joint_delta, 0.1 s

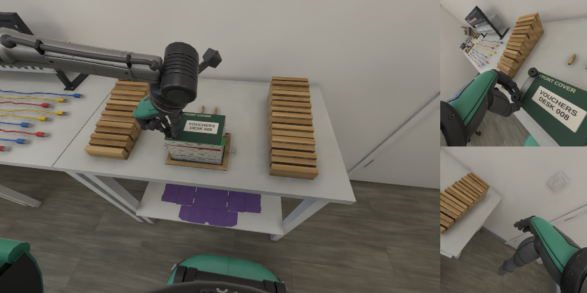R joints 116 105 -83 126 -93 76 -159, 404 -404 258, 1 1 -100, 100 0 1, 96, tips 15 -12 123, 21 106 124, 4 106 125, -13 107 122, -28 104 102. L joints 116 45 -110 126 72 -106 141, 428 188 127, 1 0 -100, -45 -89 -1, 21, tips 14 -29 125, 24 -63 126, 7 -66 126, -10 -40 66, -22 -39 60. Torso joints 222. Base. Head 8 45. Camera 144 11 463, 59 10 -80, 14 -99 -2

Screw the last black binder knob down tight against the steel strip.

R500502500502500500500500t500500500 L505487493489520492522482t503484495i498507497m499510497r500500497l501500497 B500500500 E500500
